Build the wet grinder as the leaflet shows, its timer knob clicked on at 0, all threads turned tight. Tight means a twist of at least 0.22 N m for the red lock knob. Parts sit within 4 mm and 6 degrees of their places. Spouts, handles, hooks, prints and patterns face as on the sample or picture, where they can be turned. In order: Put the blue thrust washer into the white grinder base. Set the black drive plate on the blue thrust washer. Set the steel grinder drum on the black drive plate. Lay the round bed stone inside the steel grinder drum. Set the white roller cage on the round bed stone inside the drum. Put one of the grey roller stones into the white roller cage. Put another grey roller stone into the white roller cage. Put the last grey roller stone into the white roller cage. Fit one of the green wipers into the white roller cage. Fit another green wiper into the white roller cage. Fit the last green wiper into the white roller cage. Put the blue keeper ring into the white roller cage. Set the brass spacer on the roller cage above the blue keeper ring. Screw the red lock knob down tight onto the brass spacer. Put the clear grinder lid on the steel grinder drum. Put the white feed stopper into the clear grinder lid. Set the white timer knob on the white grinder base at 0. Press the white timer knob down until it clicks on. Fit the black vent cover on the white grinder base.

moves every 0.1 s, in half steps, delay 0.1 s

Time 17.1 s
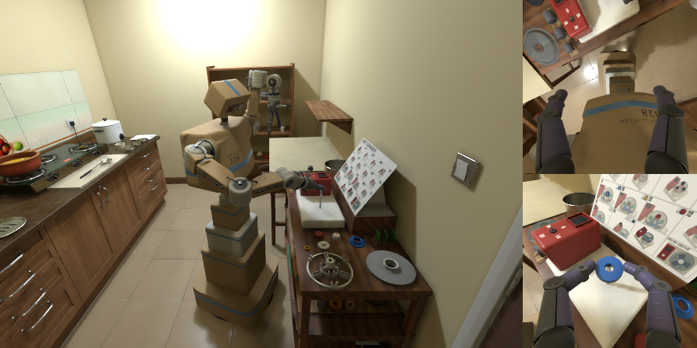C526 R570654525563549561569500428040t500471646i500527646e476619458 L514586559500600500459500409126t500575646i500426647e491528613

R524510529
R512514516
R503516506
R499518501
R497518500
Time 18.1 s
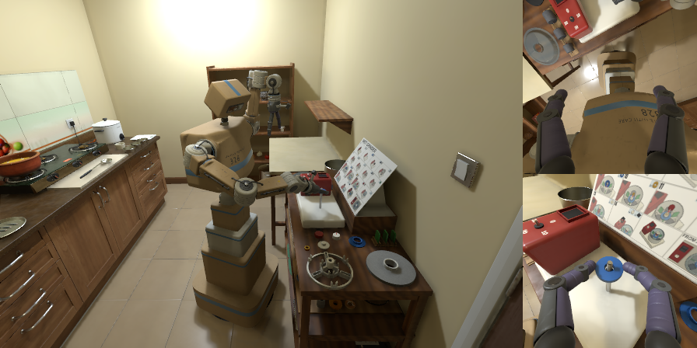C526 R574664529563549560569500428040t500471646i500527646e479625464 L514586559500600500459500409126t500575646i500426647e490529613

R499524501
R499534501
R497544500
R496550501
R497554503
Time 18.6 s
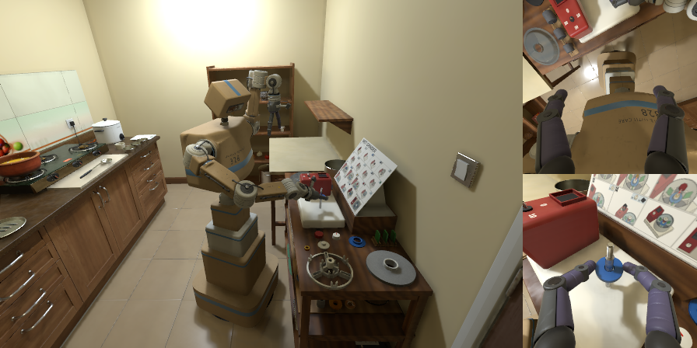C526 R574674529563549560569500428040t500471646i500527646e478630467 L514586559500600500459500409126t500575646i500426647e490529613

R499556501
R499550501
R497544503
R497532500
R499520501
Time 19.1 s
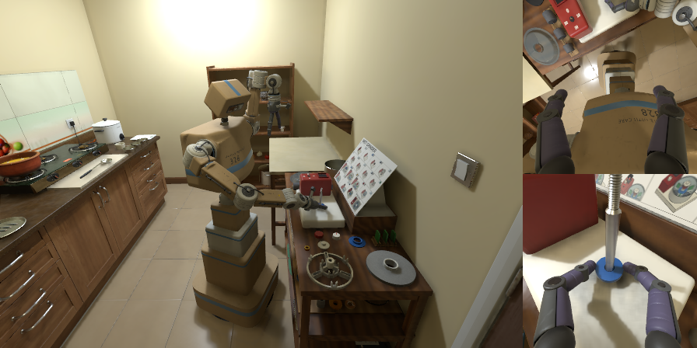C526 R574687529563549561569500428040t500471646i500527646e478635472 L514587559500600500459500409126t500575646i500426647e490529613

R499506501
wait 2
Rt500503499i500495499
Rt500501500i500498500
Rt500499500i500501500
Rt500497500i500503500
Rt500495500i500505500
Rt500491500i500509500
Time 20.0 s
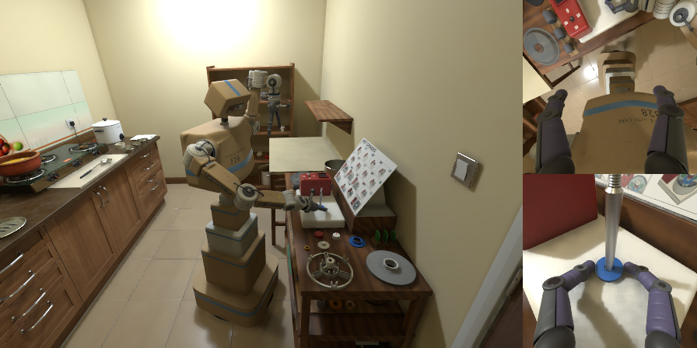C526 R574688529563549560569500428045t500468646i500529647e478636473 L514587559500600500459500409126t500575646i500426647e490529613

Rt500494500
hold
hold
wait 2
R499494501
R497492503
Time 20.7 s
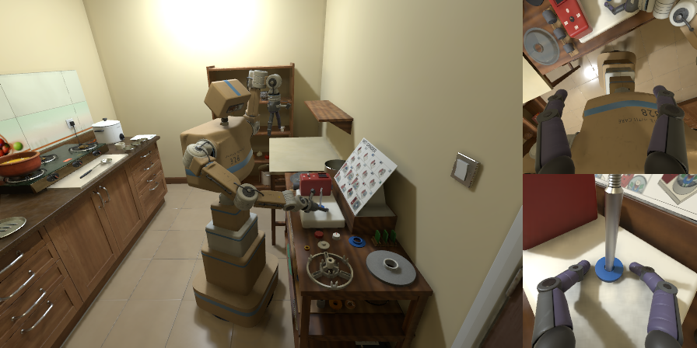C526 R574688529563549560569500428060t500462646i500538647e478636473 L514587559500600500459500409126t500575646i500426647e490529613

hold
R497496500
hold
hold
R496476501e505484490 L511512512499500499500t500495500i500506500
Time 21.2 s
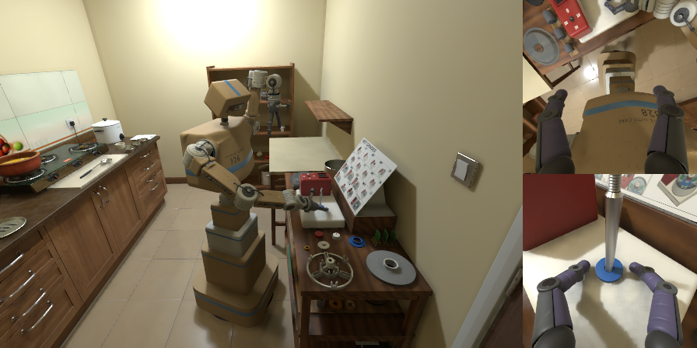C526 R574688529563549560569500428060t500462646i500538647e478636472 L514587559500600500459500409126t500575646i500426647e490529613

R489456500e497480473 L526528522499500496500t500488500i500512500
R456454491499496501500 L548546537496498493500t500488500i500511500
R416460480499492501500 L565562549496498490500t500490500i500511500
R388464470500484500500 L576574558493498487500t500493500i500511500
R378466466500476500500 L577578559493496484500t500495500i500511500
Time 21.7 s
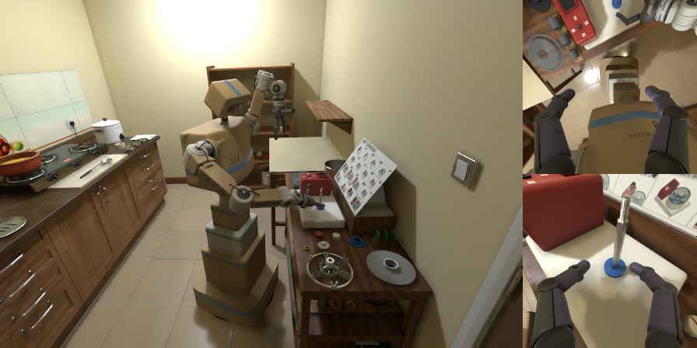C526 R562679526561550562572499430060t500462646i500538647e467633456 L526598567505600498460500408102t500560646i500441647e508532627

R375468466497464503500 L580580559492496483500t500495500i500511500
R378468466494454503500e451450436 L580580559494496481500t500494500i500511500e566544559
R382468465494442503500 L580582557492496480500t500493500i500511500e563550553
R385468462491430503500 L581584555492496477500t500492500i500511500
R395466464489422502500 L584584555492496477500t500492500i500511500
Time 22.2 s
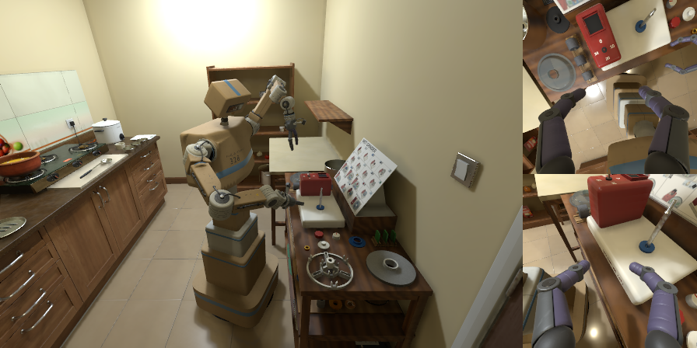C526 R531671516534553578592498462060t500462646i500538647e456621441 L548620582521597491464500407075t500550646i500458647e524543643

R405468468486418502500 L584584555492496477500t500492500i500505500
R419470472486418502500 L585584550492496477500t500492500i500505500
R427470472486416499500 L586586548492496477500t500491500e549580541
R437470474486418497500e592388573 L587584547492496477500t500496499i500510498e548598546
R444470475486418497500e587384591 L589582546494496479500t500479495i500532489e544606547
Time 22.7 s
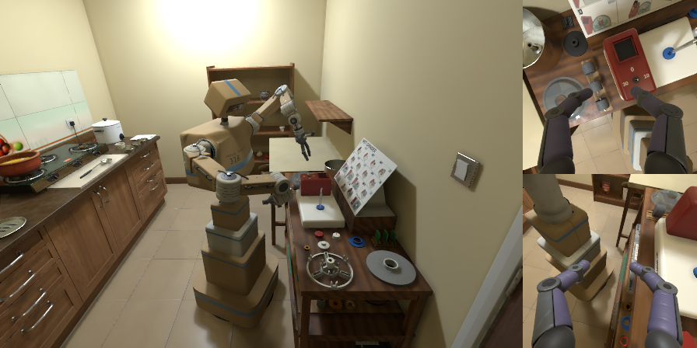C526 R507665507478563574595496532060t500462646i500538647e471599448 L571643594539591486467499406053t500537646i500467647e536563655

R449470471486418494500e580390609 L593582544494496479500t500493499i500509498e531606545
R453470470488418492500 L596582542494496479500t500501501i500490502e518596540
R457470472489418491500 L595580537495496480500i500481505e510592534
R459472470490418490500 L594580536496498481500e506584524
R463474469492420488500 L595580532495498483500e510566505
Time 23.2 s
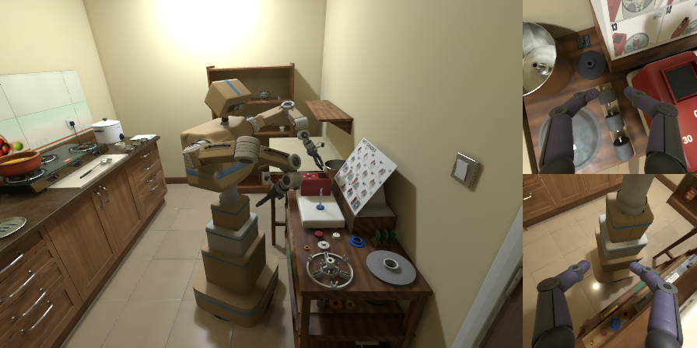C526 R495658499441573535549497587060t500462646i500538647e484574473 L596665605554583483470499405044t500532646i500471646e541587665

R464474468493420490500 L597580528495498483500
R469476466496420490500 L588572519496498484500
R473474462498418489500e487450550 L580566516496500487500
R477474461499420487500e480454532 L558548506497500491500
R482474460500422489500e475458515 L537530501499500493500
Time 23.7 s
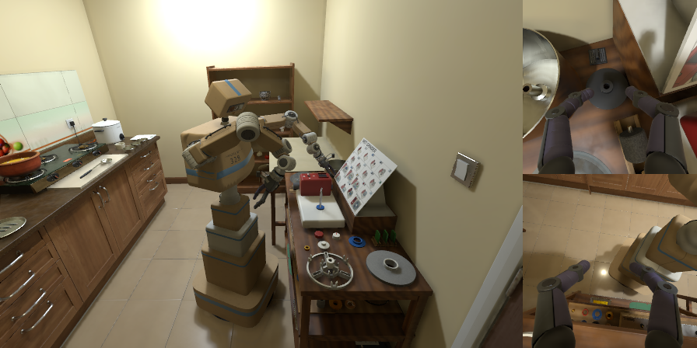C526 R487652488442580487477499597060t500462646i500538647e481559487 L619686612563576482472500404047t500532646i500468646e545600659

R486476458502422490500e470458506 L519510496
R490476457505422490500e463454501 L506500497
R495474456507422493500e455452493
R497474453507420493500e454464469
R503476451509420495500
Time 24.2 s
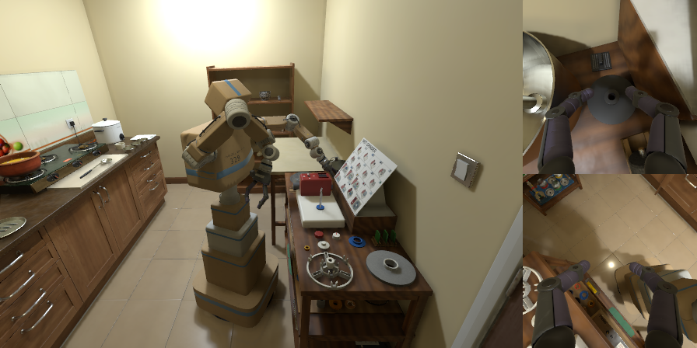C526 R486646476470586458419500558060t500462646i500538647e470547483 L623689612564574481472500404047t500532646i500468646e546602657

R507478449510422496500
R513476447511420498500e437486430
R517476448513420499500e432500415 L497496500
R523476446511422500500e427514410
R527478444510424502500e428530408
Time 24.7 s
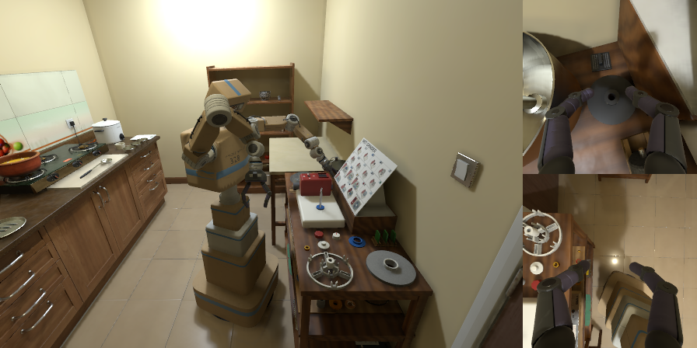C526 R491640463504591459401500490060t500462646i500538647e452544464 L623689611564574481472500404047t500532646i500468646e546602657

R530478444508426503500
R530482450507436504500
R525484463506450503500e468530456
R518488475503466503500e484530465
R509494486500482500500
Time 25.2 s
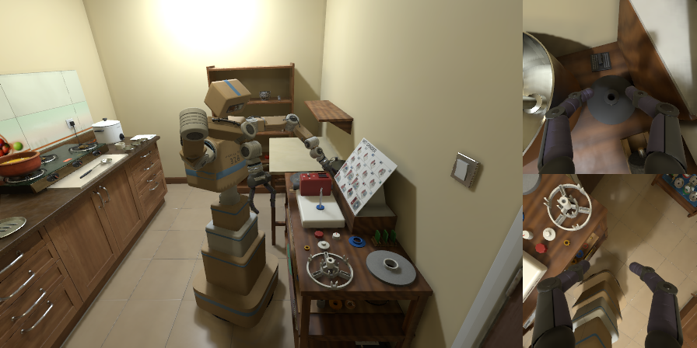C526 R500636451521594473421500438060t500462646i500538647e439552448 L623689611564574481472500404047t500532646i500468646e546602657

hold
hold
hold
hold
hold
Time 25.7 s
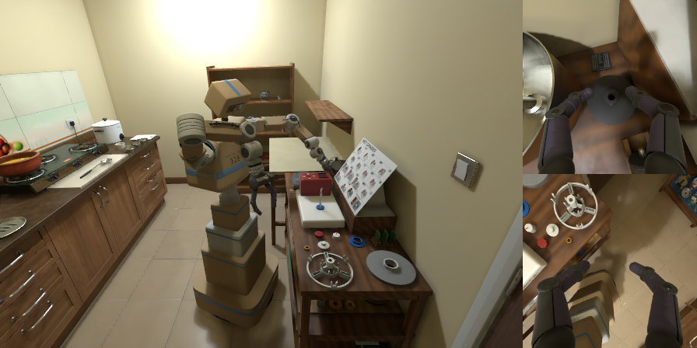C526 R501636450523594474424500435060t500462646i500538647e438553447 L623689611564574481472500404047t500532646i500468646e546602657

L497494500
hold
hold
L497496500
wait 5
L497516500
L499534499
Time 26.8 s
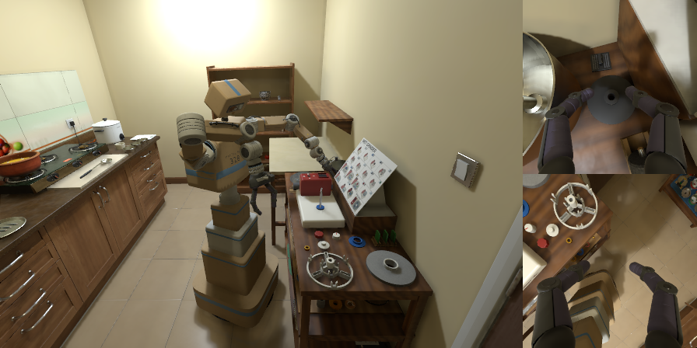C526 R501636450523594474424500435060t500462646i500538647e439553447 L623690611564574481472500404047t500532646i500468646e546603657

L499546499
L499548499
L497538500
L497524500
L497508500
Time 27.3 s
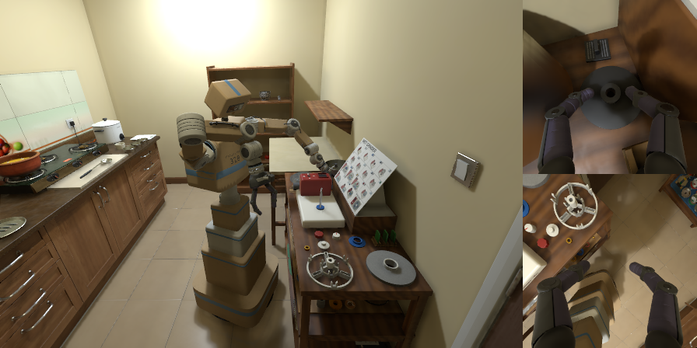C526 R501636450522594474424500435060t500462646i500538647e439553447 L623701611564574481472500404047t500532646i500468646e547610653

hold
hold
Lt500495500i500505500
hold
Lt500495500i500505500
Lt500495500i500505500
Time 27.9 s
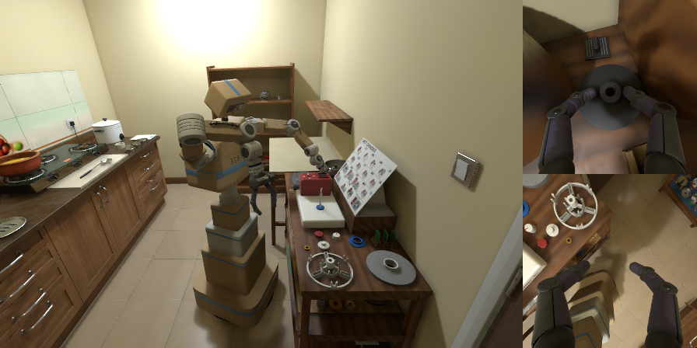C526 R501636450522594474424500435060t500462646i500538647e439553447 L623701611564574481472500404038t500527646i500472646e547610653

Lt500495500i500505500
Lt500495500i500505500
Lt500495500i500505500
Lt500499500i500501500
Lt500485494i500522491
Lt500471486i500541478
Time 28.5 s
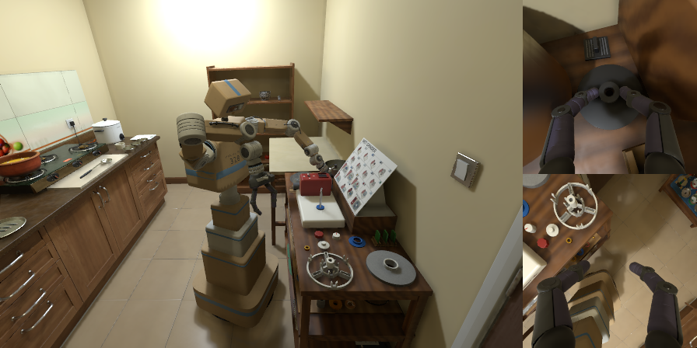C526 R501636450523594474424500435060t500462646i500538647e439553447 L623701611564574481472500404028t500522646i500477647e547610653

Lt500463477i500551464
Lt500464478i500550465
Lt500464479i500551465
hold
Li500551464
L497494500
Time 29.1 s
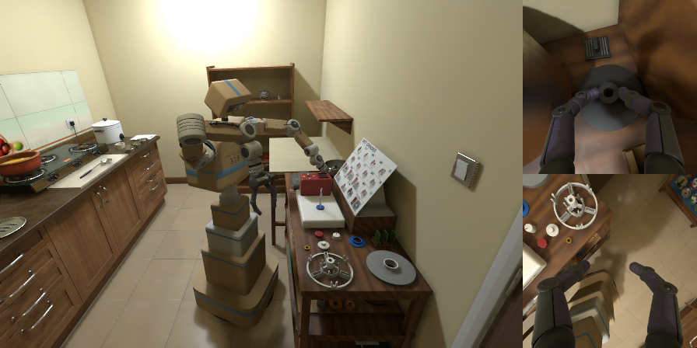C526 R501636450522594474424500435060t500462646i500538647e439553447 L623701611564574481472500404024t500519645i500478646e547610653

L496482501
L493466501500502500500
L480450505
L463440510500502500500
L447432514500504500500
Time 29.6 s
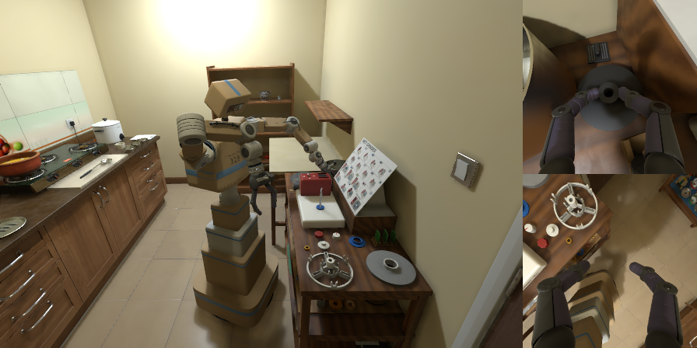C526 R501636450522594474424500435060t500462646i500538647e439553447 L619692612564574481471500404024t500519645i500478646e545604659

L436426513
L429426509501504501500
L428426504501506501500
L428426499500506500500
L428426493500506500500
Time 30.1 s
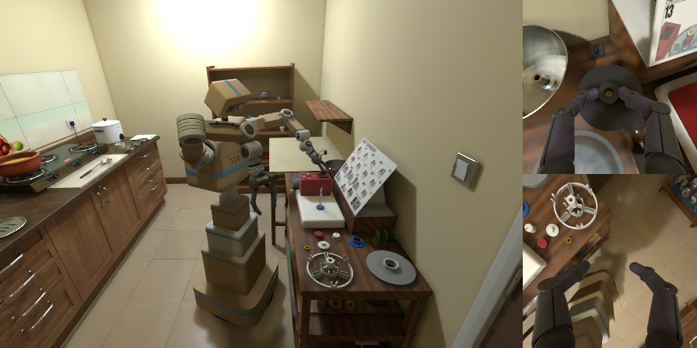C526 R501636450522594474424500435060t500462646i500538647e439553447 L601674614563574478467500406024t500519645i500478646e535595675

L430424486501506501500
L430424478501506501500
L433426466501506501500
L438430457501506501500
L447434446501506501500
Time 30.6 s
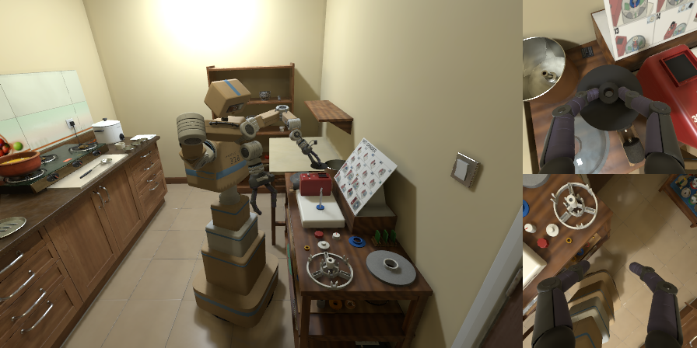C526 R501636450522594474424500435060t500462646i500538647e439553447 L584655607562574474461500408024t500519645i500478646e533587676

L451440433500506500500
L460448419500506500500e534430411
L469458411501506501500e532432399
L475474409501506501500e526448396
L477486402500508500500e524464390
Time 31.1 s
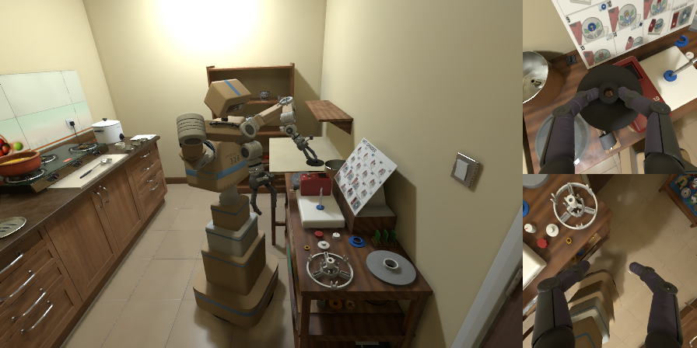C526 R501636450522594474424500435060t500462646i500538647e439553447 L575644586560575471456501410024t500519645i500478646e541571654

L475500403500508500500e519480392
L472508403497508500500e512490390
L467516408497506500500e507500393
R497496503 L459518412499506499500
L454518412500506500500
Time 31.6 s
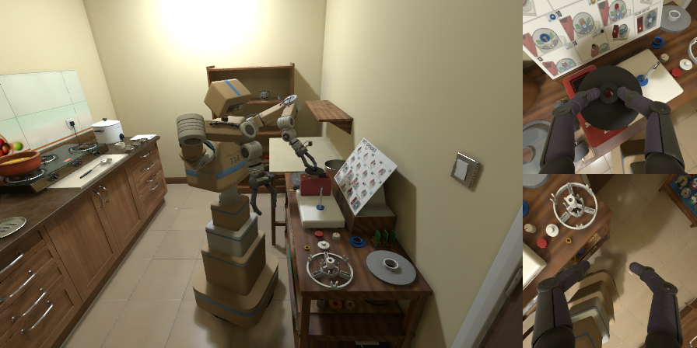C526 R501636450522594474424500435060t500462646i500538647e439553447 L568647560558574468451500413024t500519645i500478646e544568625

L453516418e482500399
L456514429497504500500e476498413
L461508441
L472504458
L481502471500502500500
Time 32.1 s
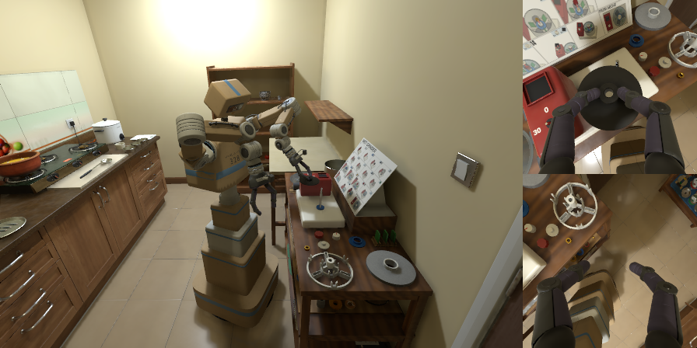C526 R501636450523594474424500435060t500462646i500538647e439553447 L558651542558574466449500414024t500519645i500478646e539568603

L491500487
hold
hold
hold
hold
hold
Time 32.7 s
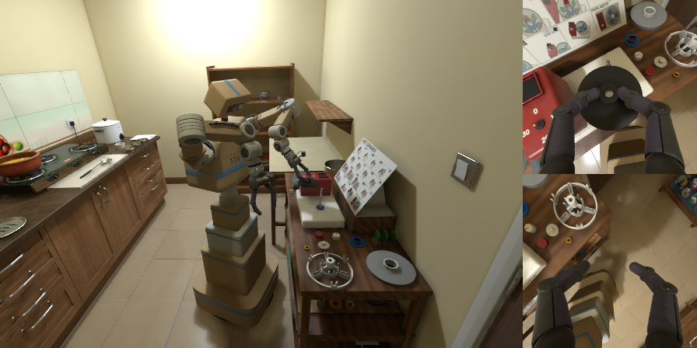C526 R501636450523594474424500435060t500462646i500538647e439553447 L557651540557574465448500415024t500519645i500478646e539568601

L500496506
hold
hold
L498498504
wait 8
L514498492
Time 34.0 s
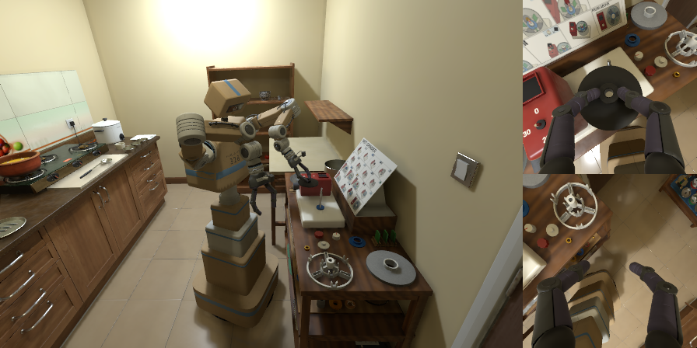C526 R501636450523594474424500435060t500462646i500538647e439553447 L557651540557574465448500415024t500519645i500478646e539568602

L532498481t500465480i500551463
L545498475500500497500
L549498471
L548500469
L543502473499500499500
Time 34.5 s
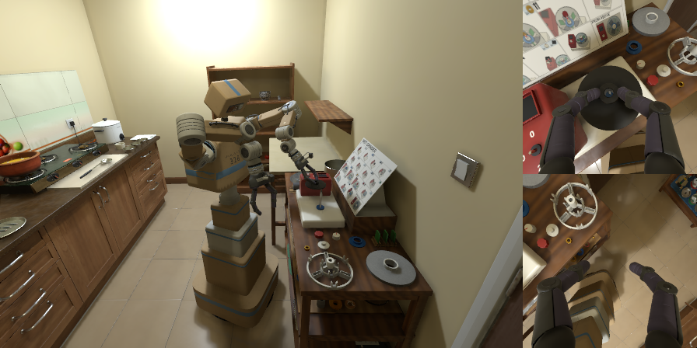C526 R501636450523594474424500435060t500462646i500538647e439553447 L568652533558574466448501415024t500519645i500479646e540572601

L532508481
L517512492
L504516499
L499516501
L497518503
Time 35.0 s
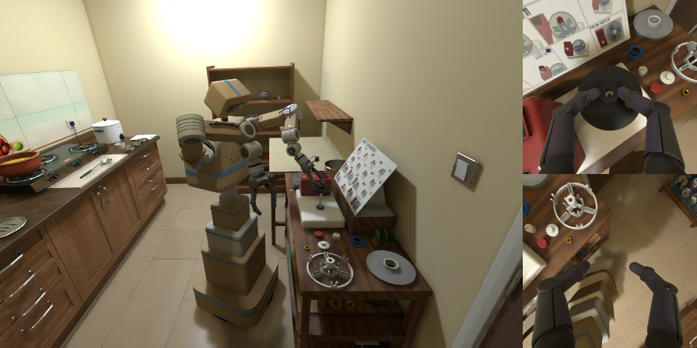C526 R501636450523594474424500435060t500462646i500538647e438553447 L573656530559573466448501415024t500519645i500479646e541576600

L498520504
L500518503
L497518503
L497520503
L497522503
